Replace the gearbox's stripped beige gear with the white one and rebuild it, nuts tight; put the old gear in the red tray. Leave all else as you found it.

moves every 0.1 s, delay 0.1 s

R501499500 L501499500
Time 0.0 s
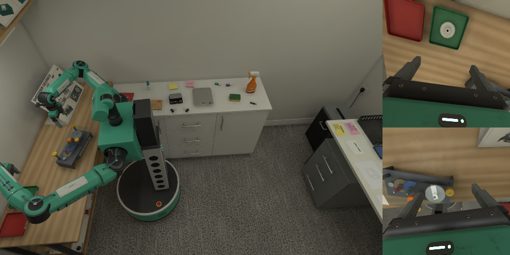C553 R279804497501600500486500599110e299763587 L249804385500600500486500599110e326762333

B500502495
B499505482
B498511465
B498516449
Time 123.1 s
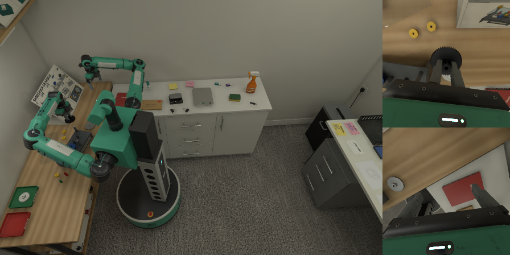C553 R314804589500600500528500596110e397781617 L273827521500600500520500598019e283761429

L501543499e495525506
L501532498500500500500e497519505
L501520498e499511505
L501514498
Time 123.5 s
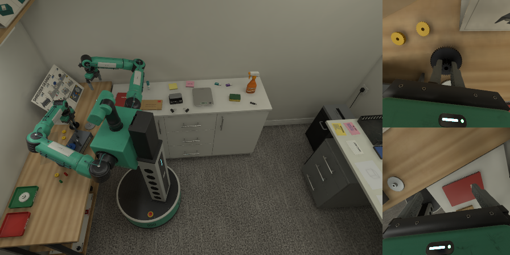C553 R314804589500600500528500596110e397781617 L273846522500600500520500598019e281770431

L501506499
hold
hold
L501500499500500500512
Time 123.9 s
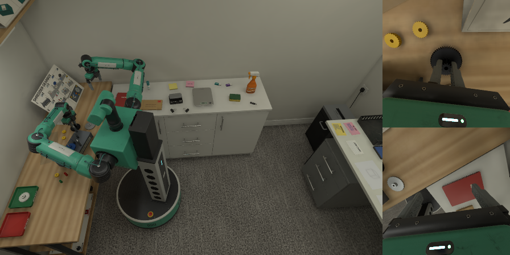C553 R314803589500600500528500596110e397781617 L273850521500600500520500598019e281772431

hold
hold
hold
L501497499
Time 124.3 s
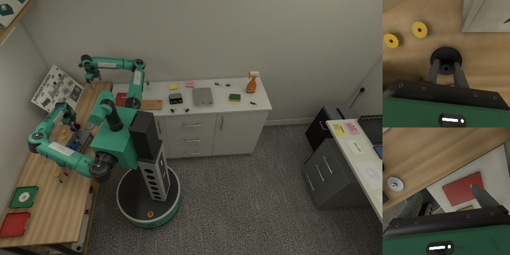C553 R314804589500600500528500596110e397781617 L273850521500600500520500598031e281772431

L501486499
L501473499500500500503
L501459498
L501450497e505477497
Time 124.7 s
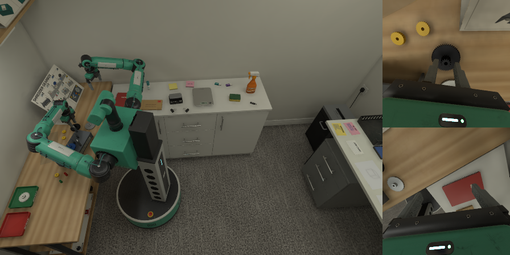C553 R314804589500600500528500596110e397781617 L273843522500600500520500598034e281770431

L502445493e506472493
L505448486e505472486
L509457472e501475474
L512467461e498478462
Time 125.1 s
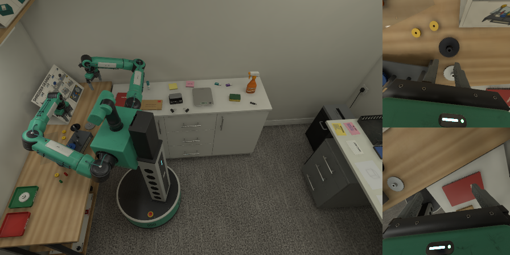C553 R314804589500600500528500596110e397781617 L274821518500600500520500598034e283758426

L514480452e496484454
L516491448e495491451
L517498446e497494450
L517500445e499495449
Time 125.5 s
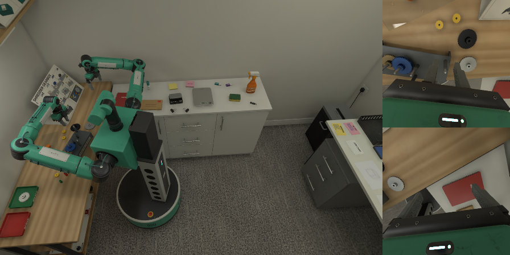C553 R314803589500600500528500596110e397781617 L280814498500600500521500598034e281751408

L517500445e502496449
L517500446e504498450
L517501447e506500450
L516502450e507502453
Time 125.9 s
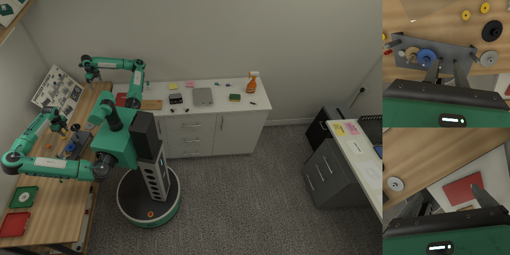C553 R314804589500600500528500596110e397781617 L286814476500600500521500598034e282748386

L511509462
L507514478
L503512491
hold
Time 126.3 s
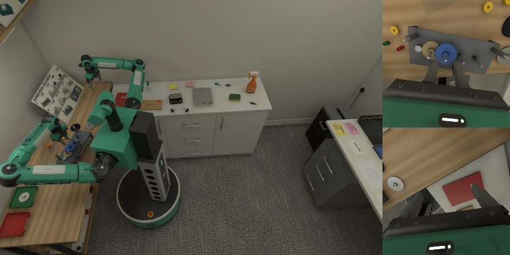C553 R314803589500600500528500596110e397781617 L290818463500600500521500598034e284750371

hold
hold
L501510498
L501520499
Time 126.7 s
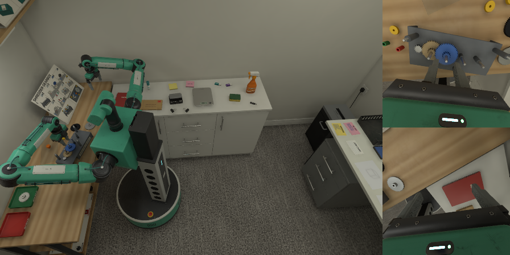C553 R314804589500600500528500596110e397781617 L290819463500600500520500598034e284750371

L501526499
L501525499
L501521499e496507503
L501514499e497505502
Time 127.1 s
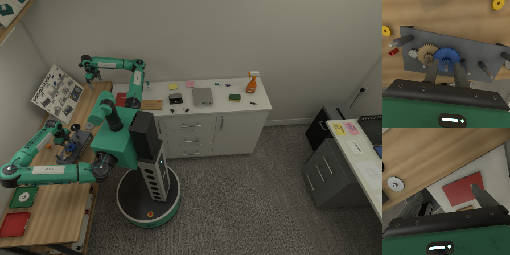C553 R314804589500600500528500596110e397781617 L290830462501600500520500598034e281755372

L501507499
hold
hold
L501499499501500500466
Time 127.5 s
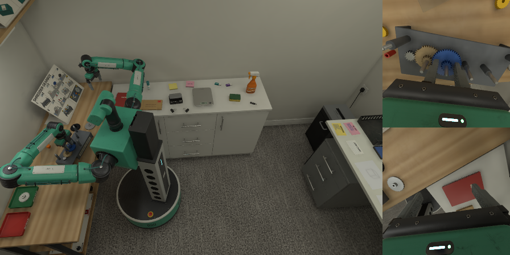C553 R314804589500600500528500596110e397781617 L290833462500600500520500598034e281757373

hold
hold
hold
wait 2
L501490499
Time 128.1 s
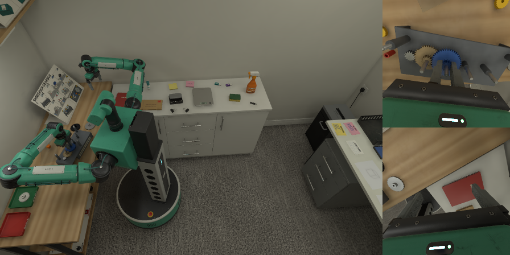C553 R314804589500600500528500596110e397781617 L290833463501600500520499598018e281757372

L501481499
L501474499
L501472499
L500471499
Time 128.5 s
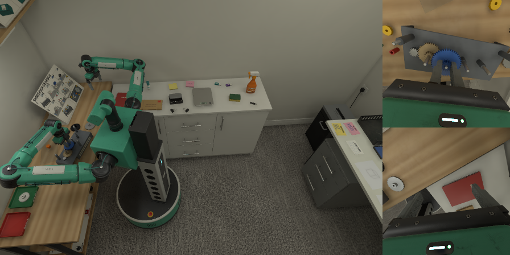C553 R314804589500600500528500596110e397781617 L290825463500600501520499598018e282754371

L499471497e507486497
L491474489
L481478479
L471487468500500500500
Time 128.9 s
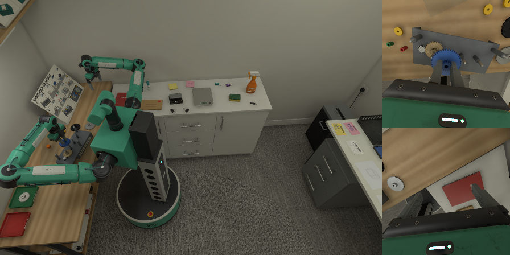C553 R314804589500600500528500596110e397781617 L288814460500600500520499598018e285749368

L464495462
L461499460
L462500460e509512472
L462502461e509511475
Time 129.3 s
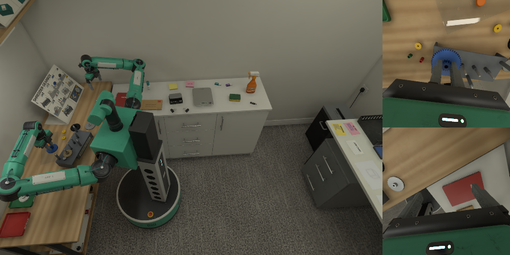C553 R314804589500600500528500596110e397781617 L272811445501600501521499598018e288754355

L463506462e508512478
L466517464e505516481
L471529469e502519485
L480541479e498521491
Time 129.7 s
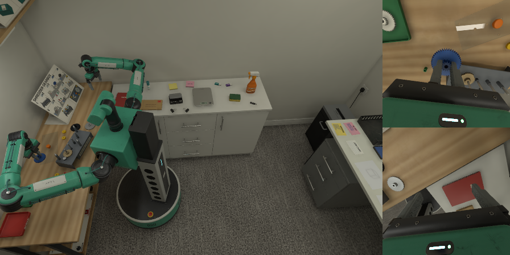C553 R314803589500600500528500596110e397781617 L257817430501600501521499598018e291759345

L489549488e495522496
L496553495e493523500
L499551498e493522502
L501543499
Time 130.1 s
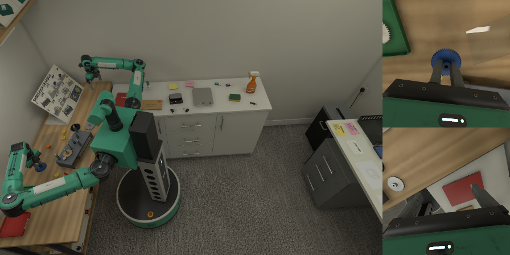C553 R314804589500600500528500596110e397781617 L252837426501600500521500598018e290768342

L501533500
L501522500
L501514499
L501507499
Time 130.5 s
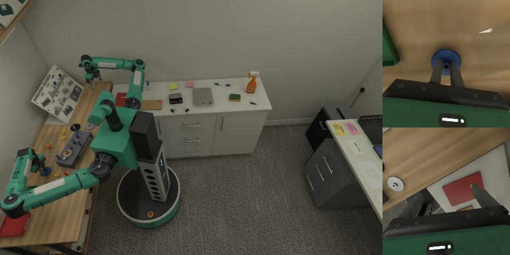C553 R314803589500600500528500596110e397782617 L252850426500600500521499598018e288775342

hold
hold
hold
L501501499500500500512
hold
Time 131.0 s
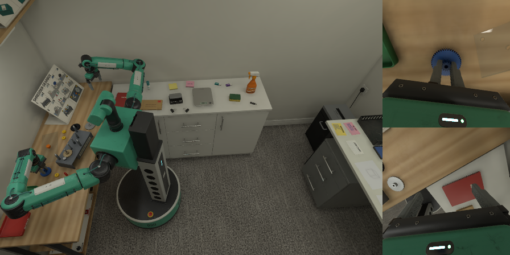C553 R314804589500600500528500596110e397782617 L252851426500600501521499598018e288776342

hold
hold
L501493500
L501482499
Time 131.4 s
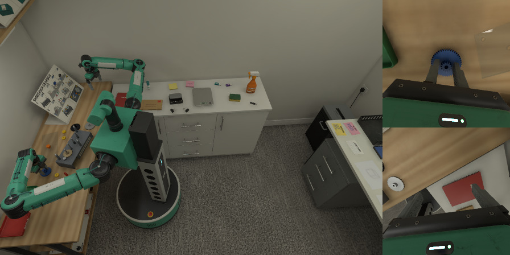C553 R314804589500600500528500596110e397782617 L252852426500600500521499598030e288776342

L501468499500500501504e503486500
L501456499e505480499
L502449501500500500500e505478501
L505448502e505479502
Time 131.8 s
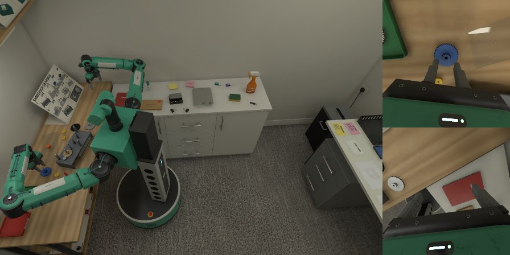C553 R314803589500600500528500596110e397781617 L252837426500600501521500598034e290770341

L512452507e503480505
L522457514e502479508
L531467522
L538480527
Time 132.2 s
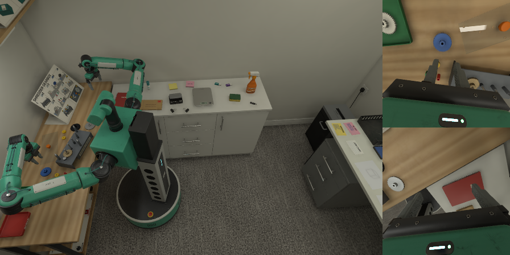C553 R314804589500600500528500596110e397781617 L259818430500600501521499598034e292761343

L541491530
L542496530
L542499530e492488524
L542501529e492488526
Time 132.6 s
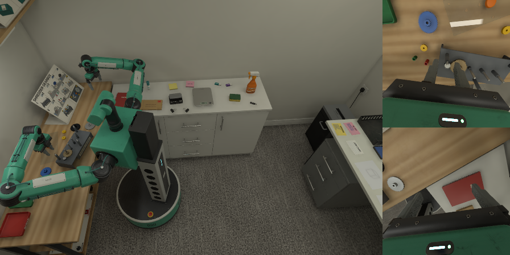C553 R314804589500600500528500596110e397781617 L276815443500600500521500598034e290756350

L535505524e492492523
L522511515e493499516
L510512506
L503507501
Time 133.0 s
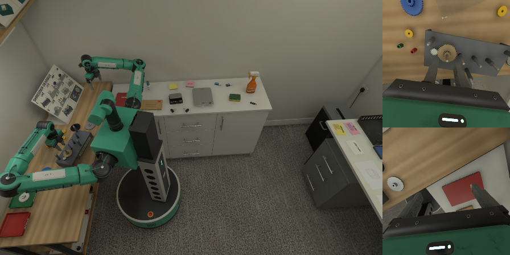C553 R314804589500600500528500596110e397781617 L288818452500600500521500598034e287752359

hold
hold
hold
L501508499
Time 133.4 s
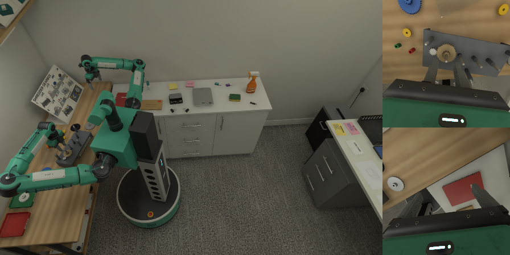C553 R314804589500600500528500596110e397781617 L288819452500600500521500598034e286753360

L501516499
L501522498
L501522499
L501523499
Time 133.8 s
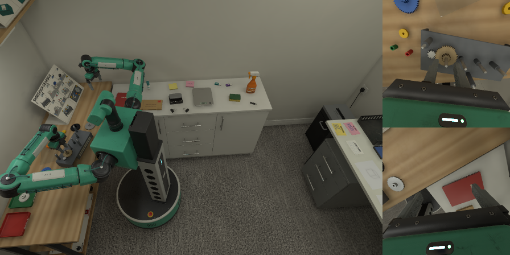C553 R314804589500600500528500596110e397781617 L288826452500600500521500598034e285755360

L501521499
L501516499e497506503
L500510499
L500505499
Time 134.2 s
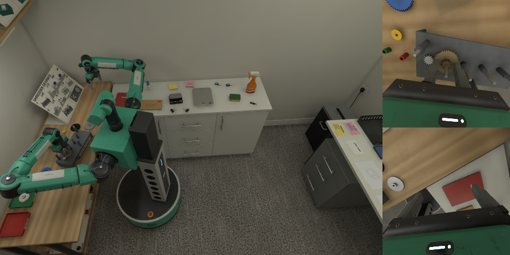C553 R314804589500600500528500596110e397781617 L288834452500600500521500598034e283759361

hold
hold
L501500499500500500466
hold
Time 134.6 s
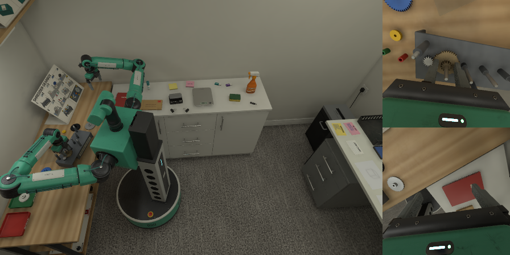C553 R314804589500600500528500596110e397781617 L288835452500600500521500598034e283760361

hold
hold
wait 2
L501488498
L501477498
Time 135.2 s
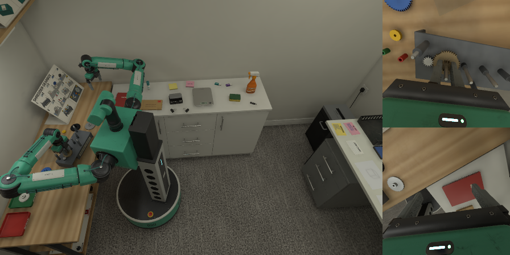C553 R314804589500600500528500596110e397781617 L288835452500600500521500598018e283760361

L501470499
L501468499
L501467499e507484499
L500468496
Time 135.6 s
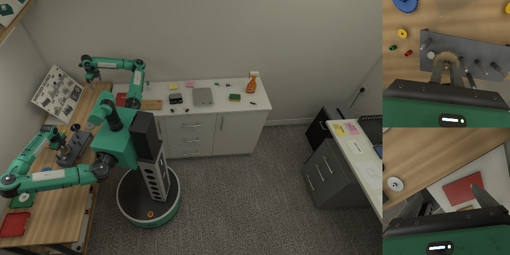C553 R314804589500600500528500596110e397781617 L288824452500600500521500598018e285756360

L496472486
L490477472
L483487459
L480496451e519512458
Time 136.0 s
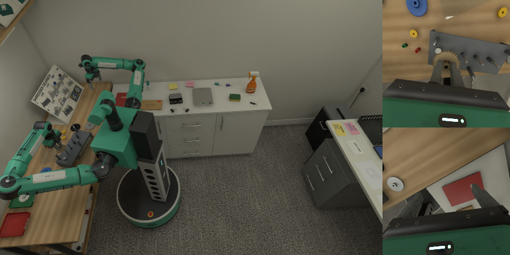C553 R314804589500600500528500596110e397781617 L286813447500600500521500598018e290752353

L479500447e522514458
L479499447
L479499448
L479499448
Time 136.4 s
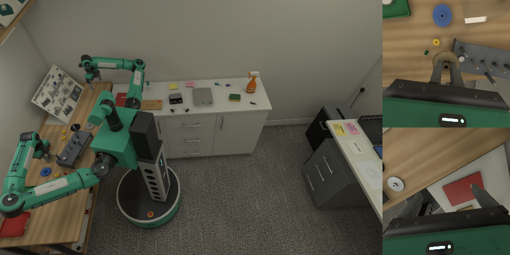C553 R314804589500600500528500596110e397781617 L277812426500600501521499598018e298758335

L479500447e524516470
L478500447e524514473
L479499448e522514477
L479499448e520515480
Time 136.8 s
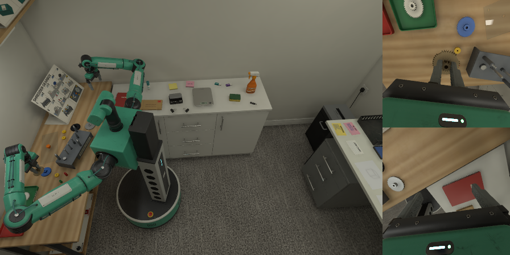C553 R314803589500600500528500596110e397781617 L267812405501600501521499598018e309765321

L479499449e519512483
L479499448
L479499448
L479500448
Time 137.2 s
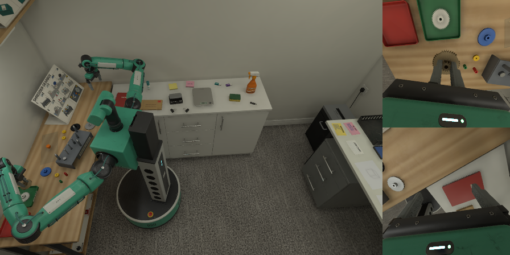C553 R314804589500600500528500596110e397781617 L258812383500600501521499598018e318771313

L478500449
L479501449
L479508450e507506495
L480516453e504504497
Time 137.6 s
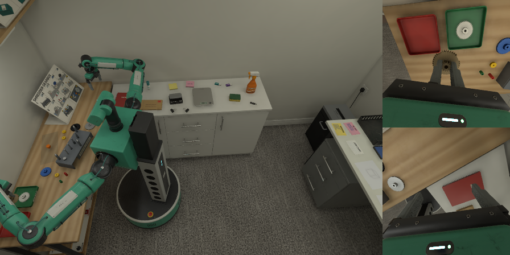C553 R314803589500600500528500596110e397781617 L248812362500600501521499598018e323776309

L482527458
L486536466
L490545476
L494548486
